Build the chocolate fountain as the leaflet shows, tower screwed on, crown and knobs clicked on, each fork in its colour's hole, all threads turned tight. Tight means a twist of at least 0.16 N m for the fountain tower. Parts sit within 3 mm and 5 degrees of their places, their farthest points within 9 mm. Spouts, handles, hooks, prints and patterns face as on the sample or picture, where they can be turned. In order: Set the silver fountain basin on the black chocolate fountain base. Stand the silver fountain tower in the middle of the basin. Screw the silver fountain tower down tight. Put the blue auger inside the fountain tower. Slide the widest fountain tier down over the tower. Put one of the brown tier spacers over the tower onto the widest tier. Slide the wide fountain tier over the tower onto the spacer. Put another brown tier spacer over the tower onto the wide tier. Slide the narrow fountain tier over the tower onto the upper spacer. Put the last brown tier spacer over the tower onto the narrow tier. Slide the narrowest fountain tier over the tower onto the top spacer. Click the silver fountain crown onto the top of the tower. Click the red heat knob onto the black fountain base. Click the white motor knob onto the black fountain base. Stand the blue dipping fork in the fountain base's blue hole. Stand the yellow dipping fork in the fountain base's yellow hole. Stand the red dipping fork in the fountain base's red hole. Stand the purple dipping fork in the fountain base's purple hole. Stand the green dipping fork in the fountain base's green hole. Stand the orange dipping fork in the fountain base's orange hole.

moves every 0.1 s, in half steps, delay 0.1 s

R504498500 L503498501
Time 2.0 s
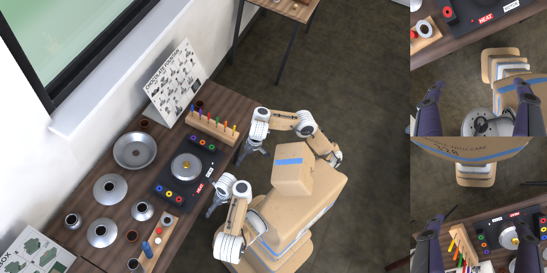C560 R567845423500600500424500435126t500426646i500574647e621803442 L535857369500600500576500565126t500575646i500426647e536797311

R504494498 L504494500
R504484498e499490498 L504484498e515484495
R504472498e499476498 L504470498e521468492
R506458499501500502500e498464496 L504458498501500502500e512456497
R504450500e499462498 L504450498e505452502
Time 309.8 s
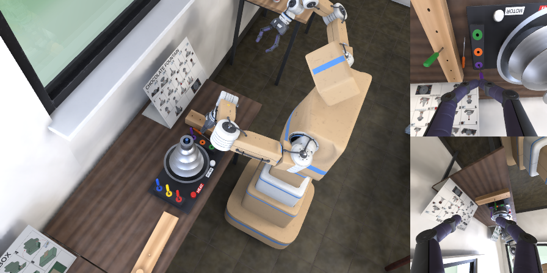C560 R589815566445577466552500415065t500459646i500540647e675784589 L516859467470594516451500413000t500507646i500494646e533773407

R498530537e508498498 L448512525t500518501i500482501
R496544553e509502500 L442512528t500518501i500481501
R495550560e499502498 L459508520t500512500
R495552564e495506503 L481504507
R496546555e487506502 L497498499
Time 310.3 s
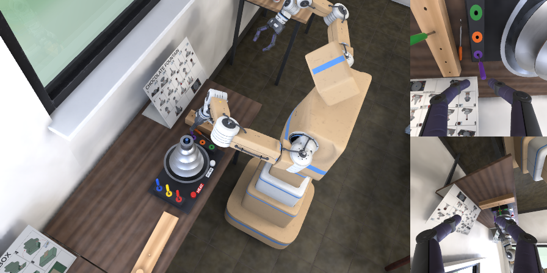C560 R588825579446577466552499415065t500459646i500541647e677784589 L504862474470594516451499413035t500526646i500475647e533776413

R498536541503500501500
R498520523
hold
hold
hold
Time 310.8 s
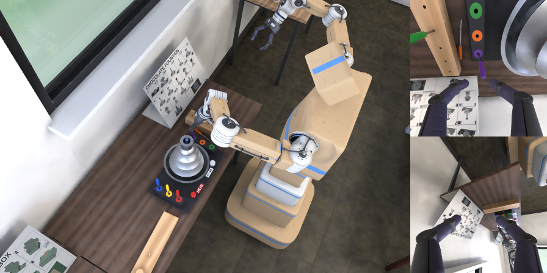C560 R587832587445577466553500415065t500459646i500541647e675785589 L504862474470594516451500413037t500527646i500474647e533776413

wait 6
R502496495
hold
hold
L501498497
L501504497
L501510497
L501518497
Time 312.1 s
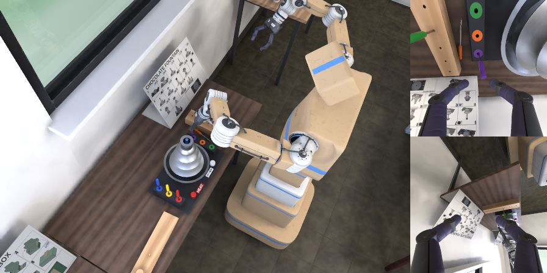C560 R587832587445577467552500415065t500459646i500541647e675785589 L504862474470594516451500413037t500527646i500474647e533777413

L501524497
L503526496
L503526496
L501520497
L501514497
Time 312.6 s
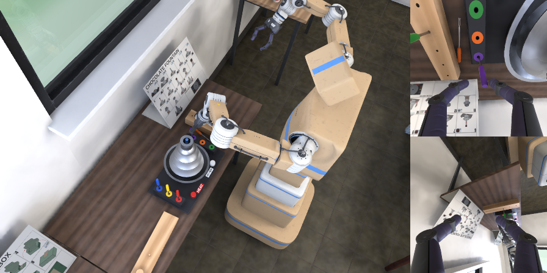C560 R587832587445577467552500415065t500459646i500541647e675785589 L504869474470594516451500413037t500527646i500474647e533781414

L501506497
hold
hold
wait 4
L496496497t500495500i500506500
L492496497
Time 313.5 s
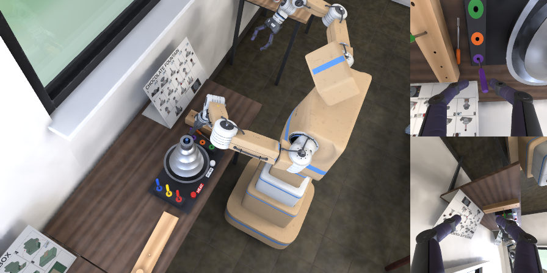C560 R587832587445577467552500415065t500459646i500541647e675785589 L504871474470594516451500413037t500527646i500474647e533782414

Lt500495500
Lt500495500i500506500
Lt500495500i500506500
Lt500495500i500506500
Lt500495500i500506500
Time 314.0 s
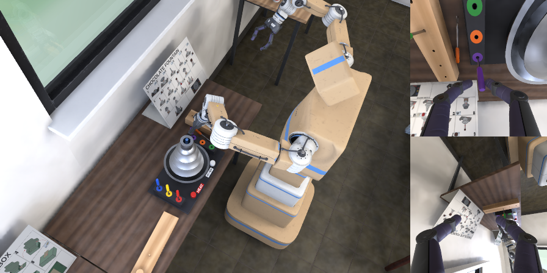C560 R587832587445577467552500415065t500459646i500541647e675785589 L503871474470594516451500413021t500519646i500482647e533782414

Lt500495500i500506500
Lt500495500i500506500
Lt500497500i500503500
Lt500497498i500506497
L501498497t500497498
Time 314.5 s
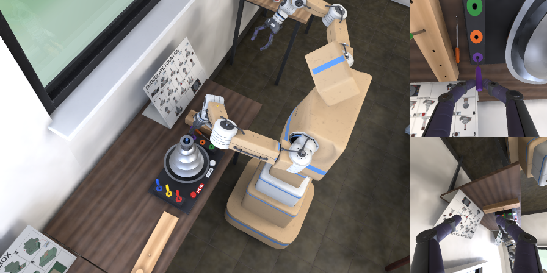C560 R587832587445577467552500415065t500459646i500541647e675785589 L503871474470594516451500413010t500514647i500488648e533782414

Lt500495498i500508497
Li500507498
L503494496502500504500
L506490495503500507500
L509488491504500509500
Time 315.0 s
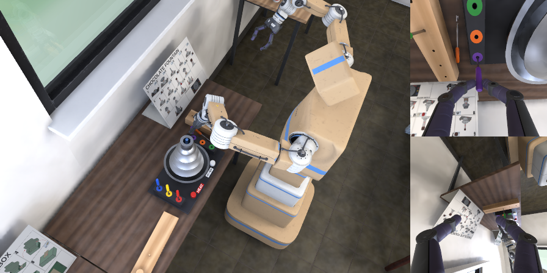C560 R587832587445577467552500415065t500459646i500541647e675785589 L503871474469594517451499413009t500513646i500488647e533782414

L511490490503500507500
L508494494503500505500
L505496496
hold
hold
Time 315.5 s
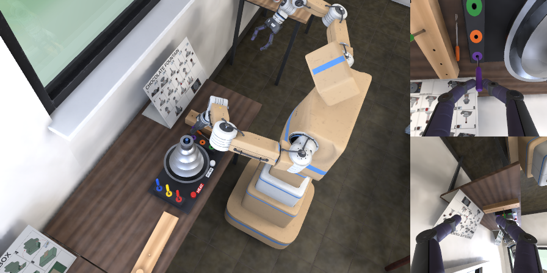C560 R587832587445577467552500415065t500459646i500541647e675785589 L504869473464591519451499413009t500513646i500488647e532781411

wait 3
L501498497
L500500500
L500502500
L500502500
L502504499498500501500
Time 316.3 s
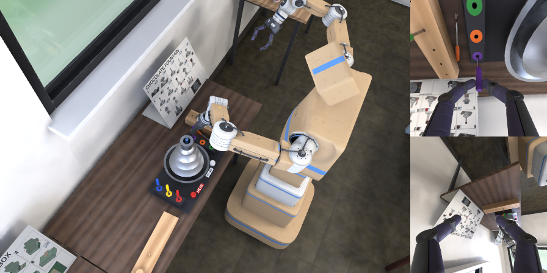C560 R587832587445577467552500415065t500459646i500541647e675785589 L504870473464591519451499413009t500513646i500488647e532782411

L502504499
L501504497
hold
L503500496
hold
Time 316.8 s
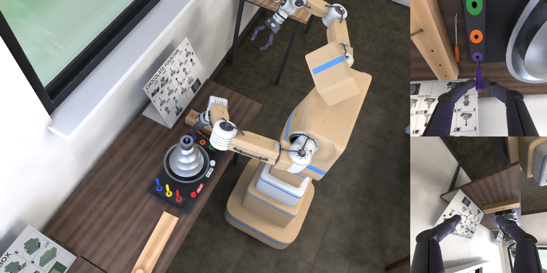C560 R587832587445577467552500415065t500459646i500541647e675785589 L504871474464591518451498413009t500513646i500488647e533783412

hold
hold
L501494497
L501488497
L501488497504500503500
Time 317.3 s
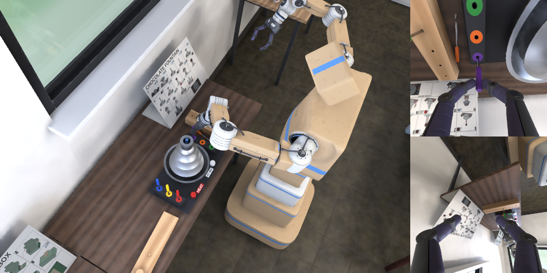C560 R587832587445577467552500415065t500459646i500541647e675785589 L504871474464591518451498413009t500513646i500488647e533783412

L503494496
L505500496504500503500
L503502496
L500504496
L500504496
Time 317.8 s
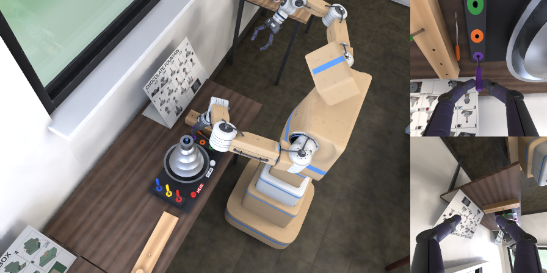C560 R587832587445577467552500415065t500459646i500541647e675785589 L505870474462590520451499413009t500513646i500488647e532782411

L501502497
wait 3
Lt500501500i500498500
hold
Lt500502500i500498500
Li500498500
Lt500502500i500498500
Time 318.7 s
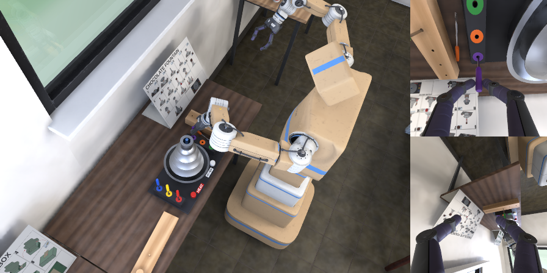C560 R587832587445577467552500415065t500459646i500541647e675785589 L505871474462590520451499413012t500515646i500486647e532783411

hold
Lt500502500
Lt500502500i500499499
hold
hold
hold
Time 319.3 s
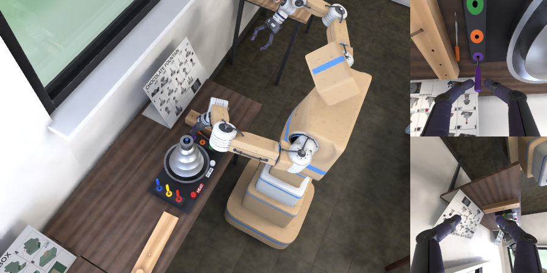C560 R587832587445577467552500415065t500459646i500541647e675785589 L505871474462590520451499413018t500518646i500484646e532783411

hold
Lt500502500i500496500
hold
hold
hold
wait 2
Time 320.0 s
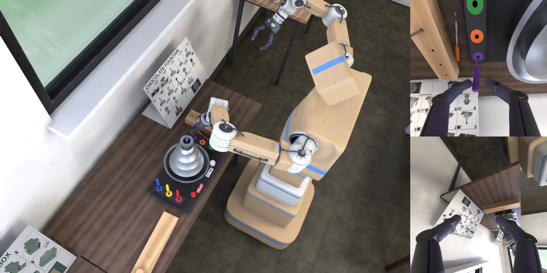C560 R587832587445577467552500415065t500459646i500541647e675785589 L505871474462590520451499413023t500520646i500480646e532783411

Lt500495500i500505500
L499496498
Lt500495500i500505500
Lt500495500i500505500
Lt500495500i500505500
Lt500495500i500505500
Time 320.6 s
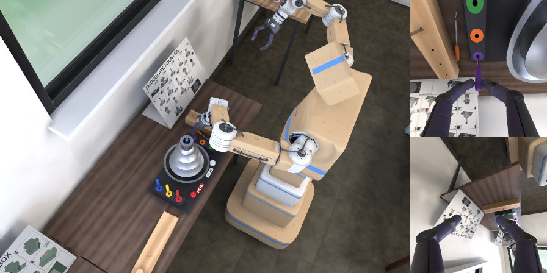C560 R587832587445577467552500415065t500459646i500541647e675785589 L504871474462590520451499413011t500513646i500486647e532783411

Lt500497498i500504498
Li500505497
hold
L503498496502500499500
L502490495504500498500i500504499
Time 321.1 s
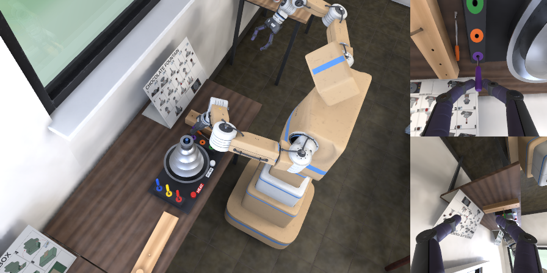C560 R587832587445577467552500415065t500459646i500541647e675785589 L504871474462590520451499413009t500513646i500487646e532783411

L502484490508500498500e496492482
L500486491e498490486
hold
hold
hold
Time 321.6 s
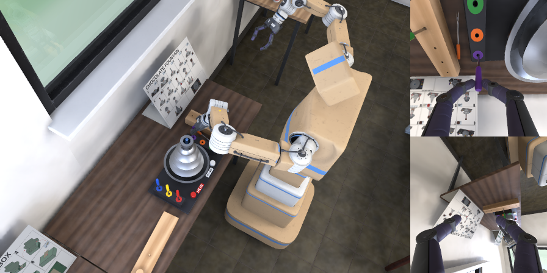C560 R587832586445577467552500415065t500459646i500541647e676785589 L504869473463590523451503413010t500513646i500487646e532781408

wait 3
L501498497
L500500500
L500502500499500498500
L500504500
L499506498
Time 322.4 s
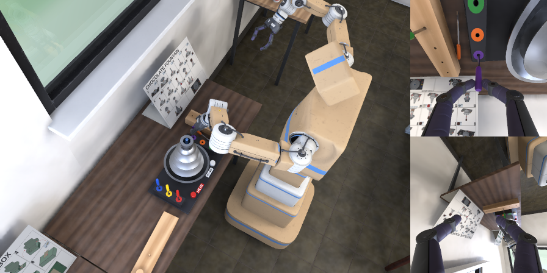C560 R587832587445577467552500415065t500459646i500541647e676785589 L504870473463590523451503413010t500513646i500487646e532782409

L501506497
L501504497
hold
L501500497
hold
hold
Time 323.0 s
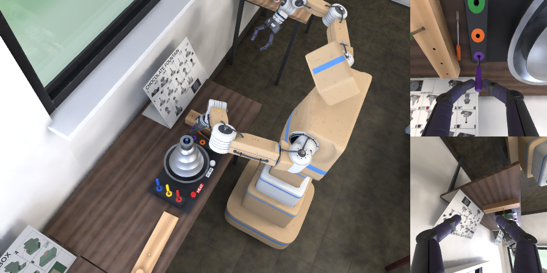C560 R587832587445577467552500415065t500459646i500541647e676785589 L504871474464590523451503413009t500513645i500487646e532783409

Lt500501500i500498500
Li500497500
Lt500502500
hold
Lt500502500
Lt500502500
hold
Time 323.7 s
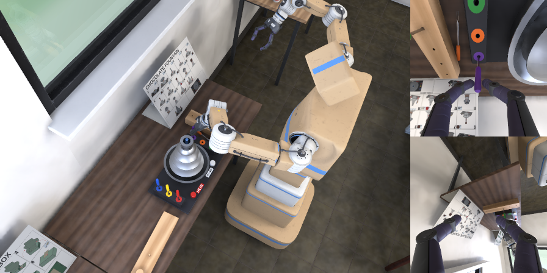C560 R587832587445577467552500415065t500459646i500541647e676785589 L504872474464590523451503413015t500515646i500484646e532783409

hold
hold
Lt500504500i500496500
hold
hold
hold
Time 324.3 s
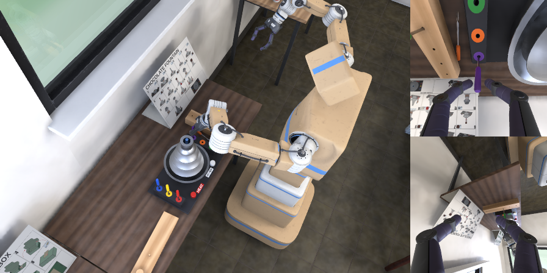C560 R587832587445577467552500415065t500459646i500541647e676785589 L504872474464590523451502413022t500520646i500481646e532783409

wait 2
L504484494t500508500i500492500
L508468494
L520444495499504498500i500494500
L537434502496510497500
L562450519496516495500
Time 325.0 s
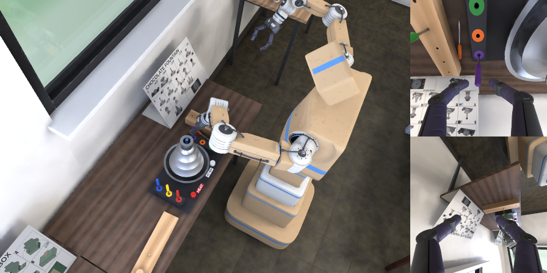C560 R587832587445577467552500415065t500459646i500541647e676785589 L506866473464590523450503413038t500528646i500473647e532779408

L584480537494520496500
L593502546493522495500e518492560
L594510548493520495500
L582510541496518495500
L571510532496516495500
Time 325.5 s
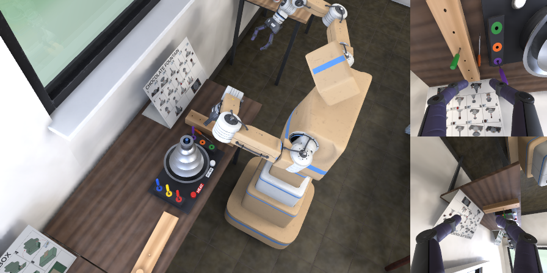C560 R587832587445577467552500415065t500459646i500541647e675785589 L526861482471593524437500423039t500528646i500473647e536774418

L548506521496510497500
L530502512499506498500
L513498505
L504498500
L501498497
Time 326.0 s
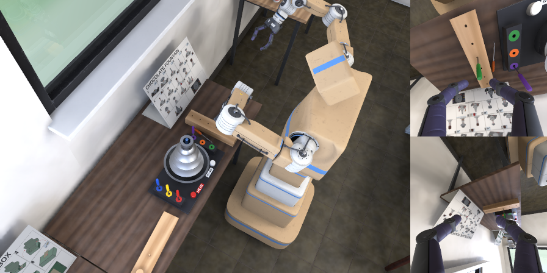C560 R587832587445577467552500415065t500459646i500541647e675785589 L537863488475594524430500428039t500528646i500473647e539775425

hold
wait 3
L499504498t500496500i500505500
L497512499
L494522501t500496500i500505500
L492528502t500496500i500505500
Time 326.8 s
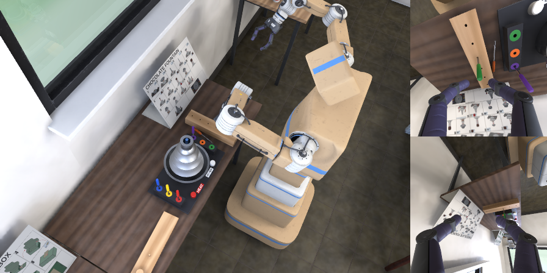C560 R587832587445577467552500415065t500459646i500541647e675785589 L537864488475594524430500428033t500525646i500476647e539776426

L489530501t500496500i500505500
L491528500t500496500i500505500
L494520501t500496500i500505500
L497510499t500496500i500505500
L499504498t500496500i500505500
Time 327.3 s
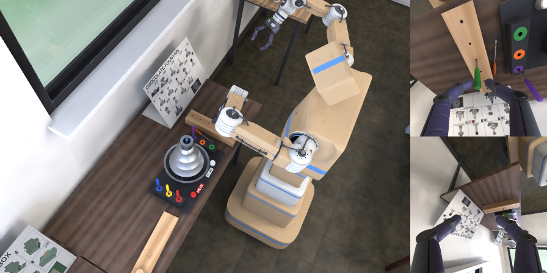C560 R587832587445577467552500415065t500459646i500541647e675785589 L535871489475594524430500428021t500520646i500482647e538782427

Lt500496500i500505500
Lt500496501i500500499
Lt500496501i500499500
Lt500495500
Lt500494500
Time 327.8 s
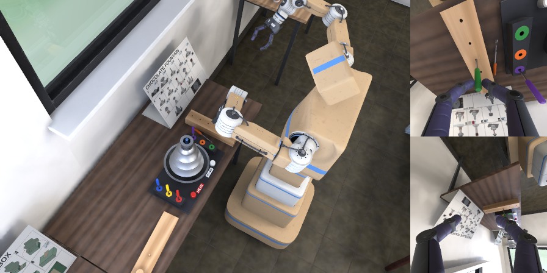C560 R587832587445577467552500415065t500459646i500541647e675785589 L534873490475594524430500428012t500513646i500485647e538783427

Lt500498499i500502499
L501496497t500497498i500508497
L501488497t500497498i500510497
L501478497i500508497
L503466496i500507498
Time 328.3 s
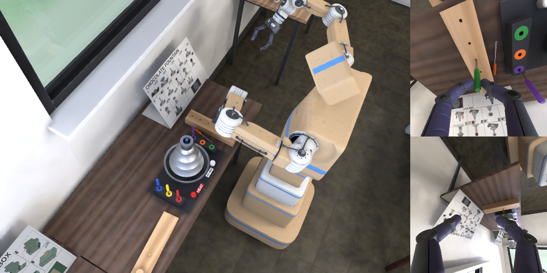C560 R587832587445577467552500415065t500459646i500541647e675785589 L534872490475594524430500428009t500511646i500486646e538782427

L503458496t500495498e504472500
L500446496500498500500e506462499
L499438489500494500500e506458495
L494444461500486500500
L489460430500478500500
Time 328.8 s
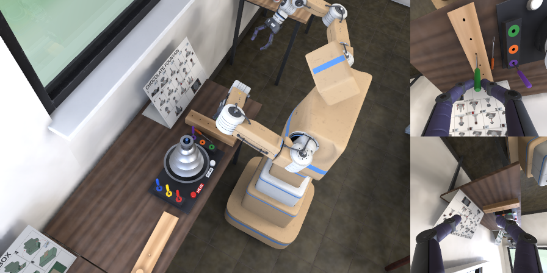C560 R587832587445577467552500415065t500459646i500541647e675785589 L534861489475594523432500427009t500511646i500486647e539774425

L485484408500476500500
L481504400499478498500
L483512408499480498500e488488442
L487510426498484501500e494482456
L492506446498490501500e497490470
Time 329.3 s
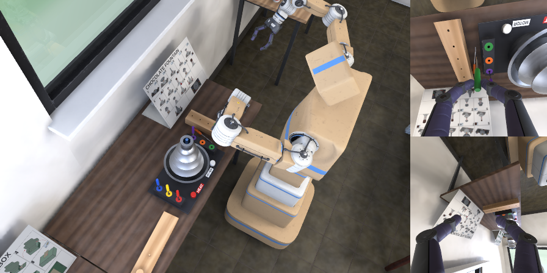C560 R587832586445577467552500415065t500459646i500541647e675785589 L530858468471594519446501416009t500511646i500486647e534770409

L497504466498494501500
L498500483
L498498492499498498500
hold
L501498497500500500500
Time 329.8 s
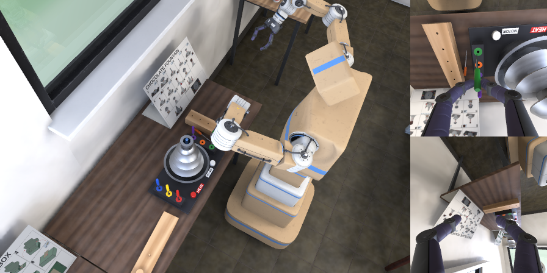C560 R587832587445577467552500415065t500459646i500541647e675785589 L528859461470594516451499413009t500511646i500486647e534768405

hold
hold
hold
L500504496499500498500
L499508494496500497500
L499506494496500497500
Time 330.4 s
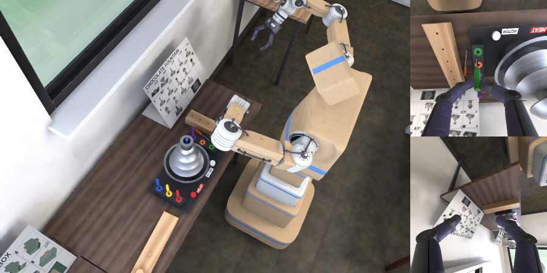C560 R587832587445577467552500415065t500459646i500541647e675785589 L528859460470594516451499413009t500511646i500486647e533769405

L500504496
L501506497
L501508497
hold
hold
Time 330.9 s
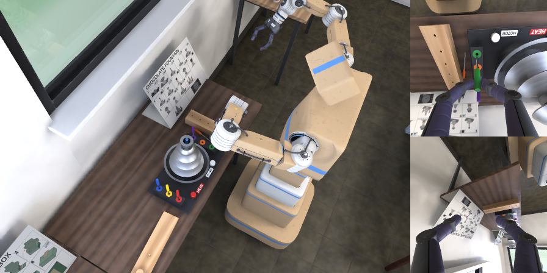C560 R587832587445577467552500415065t500459646i500541647e675785589 L528861460471595514451498413009t500511646i500486647e533770405

hold
L503504496
L501512497
L501522497
L501526497
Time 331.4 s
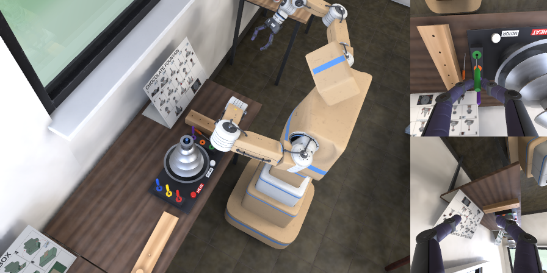C560 R587832587445577467552500415065t500459646i500541647e675785589 L528864460471595514451498413009t500511646i500486647e533771406

L501528497
L501526497
L501520497
L501514497
L501508497
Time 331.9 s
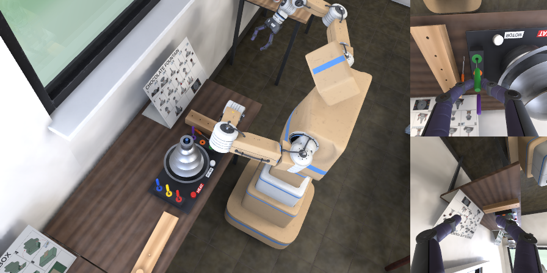C560 R587832587445577467552500415065t500459646i500541647e675785589 L528871460471595514451498413009t500511646i500486647e532777407

L501504497
L501502497
hold
L503500496
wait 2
L501500497
Lt500502500i500496500
Li500497499
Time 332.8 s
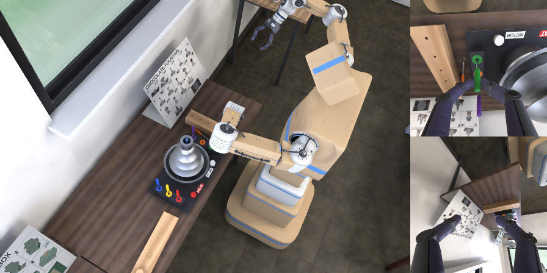C560 R587832587445577467552500415065t500459646i500541647e675785589 L528872460471595515451499413009t500511646i500486647e532778407

hold
Lt500502500i500497500
Lt500502500i500499501
Lt500502500
hold
